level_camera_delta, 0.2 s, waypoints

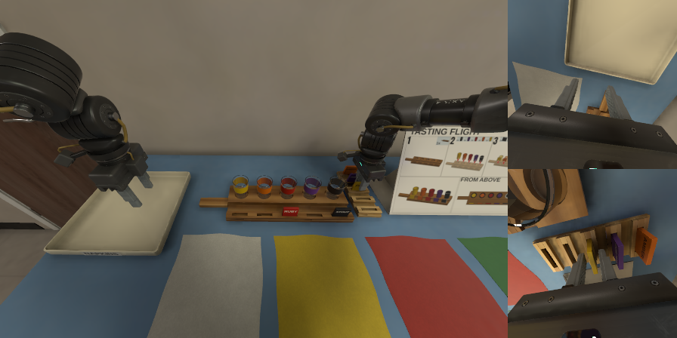R 400 474 426, 17 99 0, 1 0 100, 24. L -291 345 279, 1 100 0, 1 0 100, 51. Base. Head 0 43. Camera 1347, 0 68 73, 100 0 0

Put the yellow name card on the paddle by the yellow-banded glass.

R500500500500500500495 L500500500 B500500500 E499500
